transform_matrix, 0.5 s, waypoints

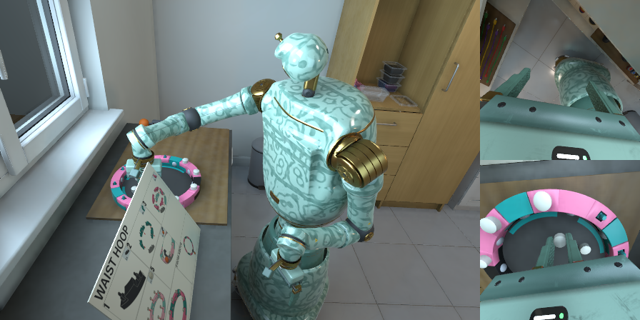R 568 -199 837, 1 0 -100, 96 -27 1, 23. L 254 237 690, 0 0 -100, 0 -100 0, 110. Base. Camera 697 665 1533, -42 -73 -54, -89 45 8
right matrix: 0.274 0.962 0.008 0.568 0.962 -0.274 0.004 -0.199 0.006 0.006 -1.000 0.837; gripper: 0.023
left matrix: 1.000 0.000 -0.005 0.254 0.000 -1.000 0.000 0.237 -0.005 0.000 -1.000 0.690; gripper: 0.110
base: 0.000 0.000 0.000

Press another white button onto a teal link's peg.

right matrix: 0.032 0.999 0.002 0.638 0.999 -0.032 0.003 -0.194 0.003 0.002 -1.000 0.872; gripper: 0.013
